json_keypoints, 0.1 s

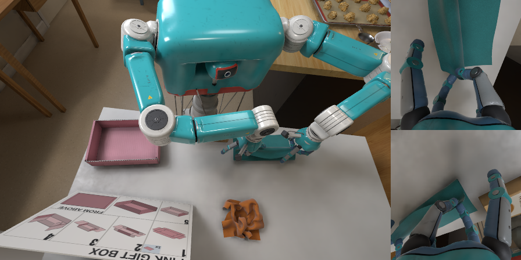R 381 67 830, 0 0 -100, -100 -4 0, 0, tips 0 -4 124, 76 0 122, 0 9 123, -85 0 117. L 403 269 834, 0 1 -100, -85 -53 -1, 0, tips 0 7 121, 76 0 122, 0 -6 121, -76 0 122. Base. Camera 620 -178 1488, -46 10 -88, 13 99 5
{"right": {"points": [381.3, 66.7, 949.6, 390.9, 66.9, 829.6, 371.0, 66.2, 829.6], "thumb": [0.0, -4.2, 124.1], "index": [75.7, 0.0, 121.9], "middle": [0.0, 8.6, 123.3], "ring": [-85.2, 0.0, 117.4]}, "left": {"points": [403.1, 268.1, 953.8, 394.7, 264.2, 833.7, 411.7, 274.7, 833.8], "thumb": [0.0, 6.8, 121.0], "index": [75.8, 0.0, 121.8], "middle": [0.0, -6.5, 120.7], "ring": [-75.7, 0.0, 121.6]}, "base": [0.0, 0.0, 0.000]}

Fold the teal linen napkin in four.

{"right": {"points": [366.7, 69.5, 945.6, 376.3, 70.4, 825.6, 356.4, 68.3, 825.6], "thumb": [0.0, 11.3, 113.9], "index": [76.2, 0.0, 121.8], "middle": [0.0, -13.2, 109.4], "ring": [-85.0, 0.0, 117.9]}, "left": {"points": [385.8, 271.7, 950.1, 377.6, 267.7, 830.0, 394.6, 278.2, 830.2], "thumb": [0.0, 2.3, 118.5], "index": [75.5, 0.0, 122.0], "middle": [0.0, 0.9, 116.4], "ring": [-75.4, 0.0, 121.4]}}
